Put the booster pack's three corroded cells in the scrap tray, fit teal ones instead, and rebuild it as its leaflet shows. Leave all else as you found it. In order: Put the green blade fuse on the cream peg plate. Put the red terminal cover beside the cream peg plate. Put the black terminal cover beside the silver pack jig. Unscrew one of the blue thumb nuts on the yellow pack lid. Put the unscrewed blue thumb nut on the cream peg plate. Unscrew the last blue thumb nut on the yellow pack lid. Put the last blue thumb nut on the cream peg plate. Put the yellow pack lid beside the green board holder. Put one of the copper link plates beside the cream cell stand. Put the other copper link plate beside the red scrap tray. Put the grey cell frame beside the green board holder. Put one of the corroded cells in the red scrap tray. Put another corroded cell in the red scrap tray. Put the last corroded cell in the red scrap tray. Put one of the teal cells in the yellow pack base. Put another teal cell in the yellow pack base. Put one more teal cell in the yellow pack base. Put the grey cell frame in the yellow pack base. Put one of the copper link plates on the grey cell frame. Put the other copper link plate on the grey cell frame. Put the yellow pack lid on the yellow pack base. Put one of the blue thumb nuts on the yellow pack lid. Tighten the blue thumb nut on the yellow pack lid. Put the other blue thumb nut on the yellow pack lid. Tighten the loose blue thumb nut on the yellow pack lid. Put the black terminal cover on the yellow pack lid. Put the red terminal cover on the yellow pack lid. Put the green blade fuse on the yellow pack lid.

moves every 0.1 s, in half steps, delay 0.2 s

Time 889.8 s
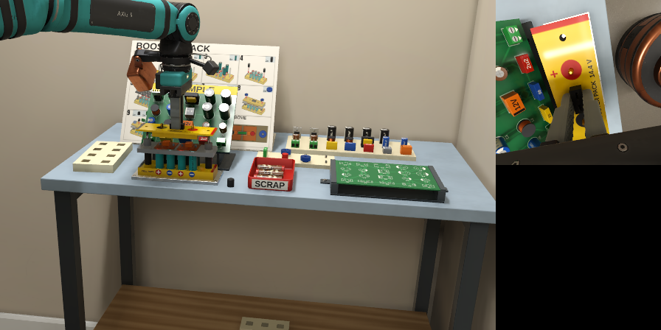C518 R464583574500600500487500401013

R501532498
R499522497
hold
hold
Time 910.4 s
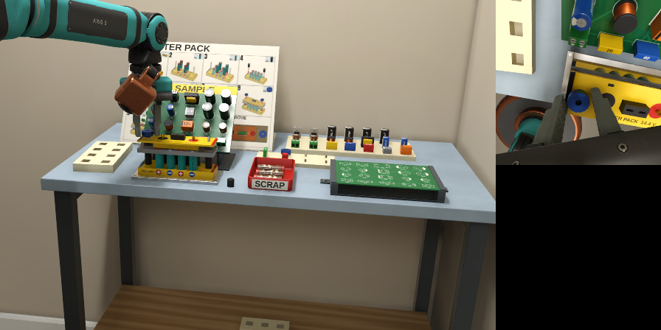C518 R446589577500600500587500549032

R498498499500360500500
R501498498501360498500
R499496497501360498500
R499496497501362498500
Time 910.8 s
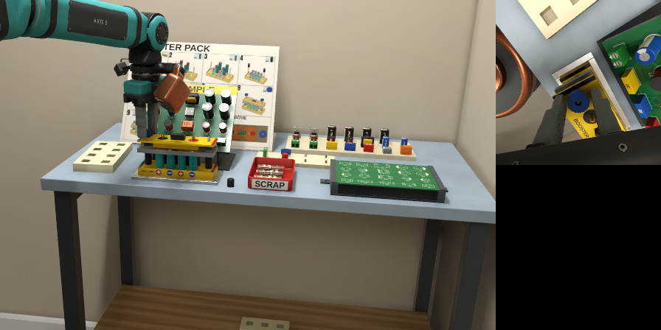C518 R446589577500600500522500598032

R499498497500362500500
R499498497500362500500
R499498497500360500500
R498498499500360500500
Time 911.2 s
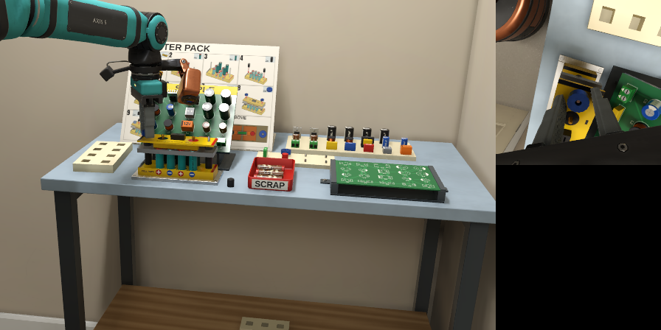C518 R446589577500600500443500582032

R498498499500360500500
R501498498500360500500
R501498498500360500500
R499496497500362500500
